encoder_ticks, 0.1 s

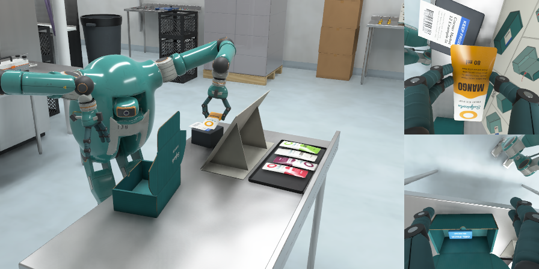R joints 100 97 -70 134 104 -79 -69, 369 -261 164, 9 9 -99, -64 77 1, 126, tips 0 -73 146, 12 72 146, -12 72 147. L joints 116 102 -90 128 111 -84 -95, 353 317 164, -7 -5 -100, 80 59 -8, 56, tips 0 37 145, 12 -36 147, -12 -36 147. Torso joints 437. Base. Camera 1757 -822 797, -74 56 -37, 60 80 1
3191,3155,1255,3577,3234,1151,1263,126,0,-73,146,12,72,146,-12,72,147,3363,3212,1022,3505,3307,1096,962,56,0,37,145,12,-36,147,-12,-36,147,437,0,0,2048

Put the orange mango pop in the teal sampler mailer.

3190,3156,1255,3576,3234,1151,1261,126,0,-73,146,12,72,146,-12,72,147,3364,3191,1026,3509,3308,1101,988,41,0,28,144,12,-30,146,-12,-29,146,437,0,0,2048
